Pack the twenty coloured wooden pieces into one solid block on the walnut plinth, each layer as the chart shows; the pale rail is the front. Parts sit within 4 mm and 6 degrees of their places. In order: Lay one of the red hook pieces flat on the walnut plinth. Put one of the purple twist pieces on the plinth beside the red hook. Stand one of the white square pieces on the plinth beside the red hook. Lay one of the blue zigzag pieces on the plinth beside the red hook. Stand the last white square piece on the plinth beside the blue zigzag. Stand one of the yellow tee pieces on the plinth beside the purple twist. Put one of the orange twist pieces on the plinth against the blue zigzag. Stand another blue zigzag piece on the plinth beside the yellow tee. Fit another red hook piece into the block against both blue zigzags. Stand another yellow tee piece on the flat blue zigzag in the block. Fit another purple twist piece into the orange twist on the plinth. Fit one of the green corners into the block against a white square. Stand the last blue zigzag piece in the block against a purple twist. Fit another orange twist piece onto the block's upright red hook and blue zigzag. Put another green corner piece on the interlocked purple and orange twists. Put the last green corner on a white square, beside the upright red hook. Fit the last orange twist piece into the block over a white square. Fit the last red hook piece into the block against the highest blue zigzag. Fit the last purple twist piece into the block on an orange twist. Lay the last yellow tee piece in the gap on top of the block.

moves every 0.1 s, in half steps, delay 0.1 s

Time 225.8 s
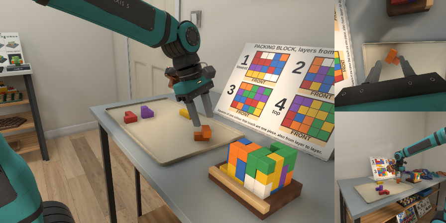C520 R526563399529596493425518436049

R503484508520578531500
R505486507515570528500
R503488508512558524500
R501492504509540517500
R500494502506522511500
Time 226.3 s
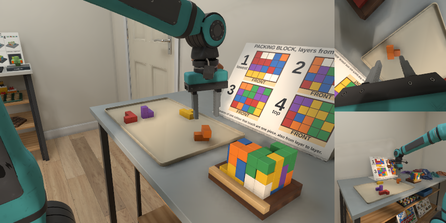C520 R527561400505600498401505487049

R498496500503510506500
hold
hold
hold
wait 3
R500500498500500500479
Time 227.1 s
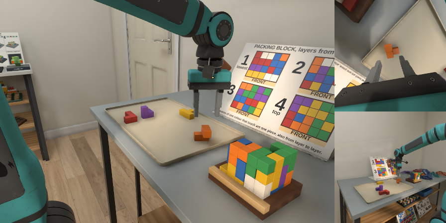C520 R527560401500600500400500497049

R500502498
R500516498
R498532500
R498552500
R498560500
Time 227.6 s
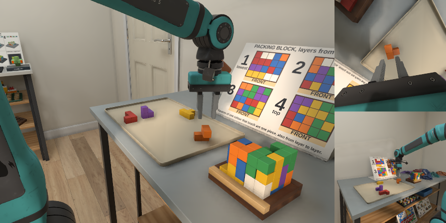C520 R527563401500600500400500497028

R498552498
R498536498
hold
hold
hold
